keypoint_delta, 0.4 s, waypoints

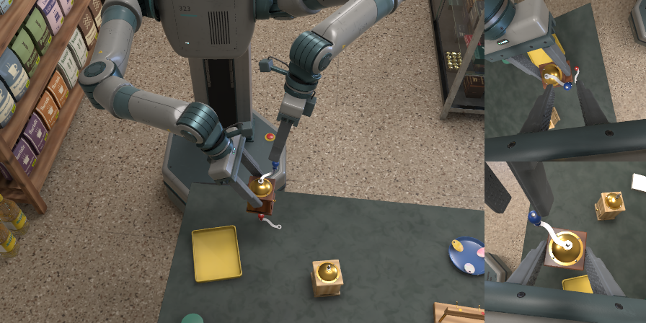R 4 1019 686, 49 87 -9, -18 0 -98, 65. L 49 927 736, -26 94 -23, 23 29 93, 40. Camera 1201, -3 80 61, 100 3 0

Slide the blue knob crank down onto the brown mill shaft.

R497501499498501489501501509 L506494503499500500499500500
